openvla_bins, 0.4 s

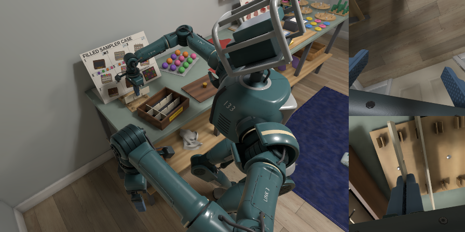R -210 -129 1223, 3 70 71, -63 -54 56, 2. L -90 201 615, 4 70 71, 6 71 -70, 110. Base. Camera 842, -4 -70 -71

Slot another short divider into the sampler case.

143 114 102 131 159 156 0 128 128 128 128 128 128 255 128 128 128
